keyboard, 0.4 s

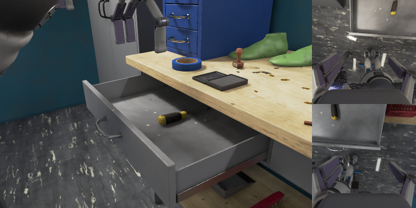R -33 101 495, 0 100 0, 56 0 -83, 120. L -288 42 832, 0 100 0, 56 0 -83, 120. Camera 1152, -2 41 91, 100 5 0

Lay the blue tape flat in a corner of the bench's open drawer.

R> d30 f4 w53 i2 e4 l6
